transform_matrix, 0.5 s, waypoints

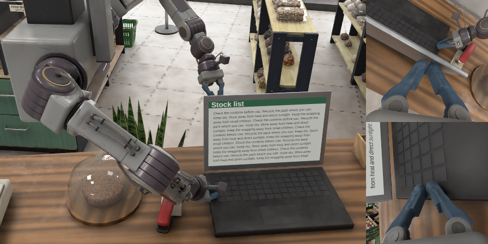R 389 -2 39, 52 56 -65, 25 -82 -51, 0. L 394 185 255, 30 -69 -66, -90 -42 4, 0. Base. Camera 359 -947 922, -5 83 -55, 100 6 0
right matrix: 0.819 0.248 0.517 0.389 -0.105 -0.822 0.560 -0.002 0.564 -0.513 -0.647 0.039; gripper: 0.000
left matrix: 0.304 -0.905 0.298 0.394 -0.585 -0.424 -0.691 0.185 0.752 0.036 -0.658 0.255; gripper: 0.000
base: 0.000 0.000 0.000

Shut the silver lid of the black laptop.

right matrix: 0.832 0.246 0.498 0.384 -0.102 -0.814 0.571 0.004 0.546 -0.526 -0.652 0.025
left matrix: 0.298 -0.908 0.294 0.398 -0.579 -0.417 -0.701 0.144 0.759 0.039 -0.650 0.259
